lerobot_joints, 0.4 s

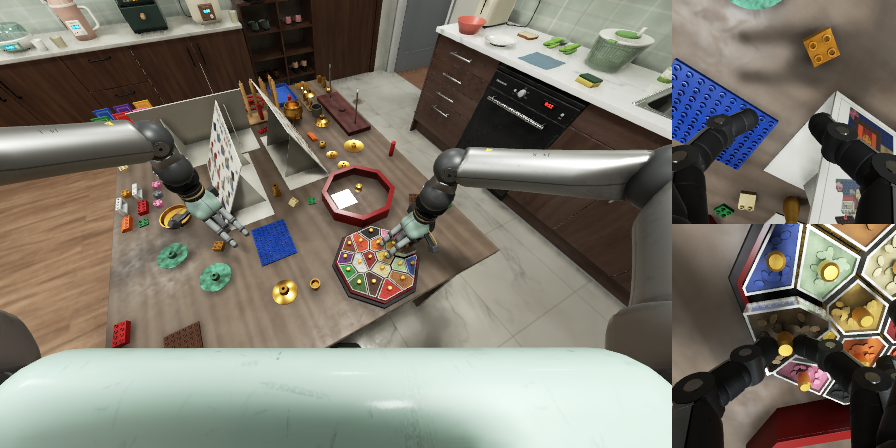R joints 90 45 -113 106 -67 -5 43, 480 -231 86, 0 3 -100, -29 96 3, 8, tips 0 -13 144, 23 78 145, 0 13 146, -23 78 145. L joints 105 54 -127 97 -64 8 8, 519 368 129, -1 -3 -100, 55 83 -3, 36, tips 0 27 145, 23 -103 129, 0 -26 147, -23 -102 129. Torso joints 783. Base. Head 0 56. Camera 127 1 718, 56 0 -83, 0 -100 0
{"right_j1.pos": 89.8, "right_j2.pos": 44.9, "right_j3.pos": -112.5, "right_j4.pos": 106.1, "right_j5.pos": -66.6, "right_j6.pos": -5.4, "right_j7.pos": 42.7, "right_grip.pos": 7, "right_thumb_x.pos": 0.0, "right_thumb_y.pos": -12.9, "right_thumb_z.pos": 144.4, "right_index_x.pos": 23.0, "right_index_y.pos": 77.8, "right_index_z.pos": 144.8, "right_middle_x.pos": 0.0, "right_middle_y.pos": 13.2, "right_middle_z.pos": 145.7, "right_ring_x.pos": -23.0, "right_ring_y.pos": 78.2, "right_ring_z.pos": 145.1, "left_j1.pos": 105.1, "left_j2.pos": 53.9, "left_j3.pos": -127.0, "left_j4.pos": 96.6, "left_j5.pos": -63.9, "left_j6.pos": 7.5, "left_j7.pos": 7.7, "left_grip.pos": 29, "left_thumb_x.pos": 0.0, "left_thumb_y.pos": 27.5, "left_thumb_z.pos": 144.9, "left_index_x.pos": 23.0, "left_index_y.pos": -102.8, "left_index_z.pos": 129.0, "left_middle_x.pos": 0.0, "left_middle_y.pos": -26.5, "left_middle_z.pos": 147.0, "left_ring_x.pos": -23.0, "left_ring_y.pos": -102.5, "left_ring_z.pos": 129.0, "t1.pos": 783.2, "forward.pos": 0.0, "left.pos": 0.0, "turn_left.pos": 0.0, "pan.pos": -0.1, "tilt.pos": 55.7}

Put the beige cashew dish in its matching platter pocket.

{"right_j1.pos": 87.6, "right_j2.pos": 44.7, "right_j3.pos": -112.9, "right_j4.pos": 104.4, "right_j5.pos": -64.6, "right_j6.pos": -6.4, "right_j7.pos": 41.5, "right_grip.pos": 0, "right_thumb_x.pos": 0.0, "right_thumb_y.pos": -2.6, "right_thumb_z.pos": 139.9, "right_index_x.pos": 23.0, "right_index_y.pos": 78.4, "right_index_z.pos": 144.7, "right_middle_x.pos": 0.0, "right_middle_y.pos": -2.7, "right_middle_z.pos": 138.8, "right_ring_x.pos": -23.0, "right_ring_y.pos": 77.8, "right_ring_z.pos": 145.3, "left_j1.pos": 105.1, "left_j2.pos": 53.9, "left_j3.pos": -127.0, "left_j4.pos": 96.6, "left_j5.pos": -63.9, "left_j6.pos": 7.5, "left_j7.pos": 7.7, "left_grip.pos": 29, "left_thumb_x.pos": 0.0, "left_thumb_y.pos": 27.8, "left_thumb_z.pos": 144.7, "left_index_x.pos": 23.0, "left_index_y.pos": -102.0, "left_index_z.pos": 129.3, "left_middle_x.pos": 0.0, "left_middle_y.pos": -26.6, "left_middle_z.pos": 147.0, "left_ring_x.pos": -23.0, "left_ring_y.pos": -102.0, "left_ring_z.pos": 129.5, "t1.pos": 783.3, "forward.pos": 0.0, "left.pos": -0.1, "turn_left.pos": 0.0, "pan.pos": 0.0, "tilt.pos": 55.6}
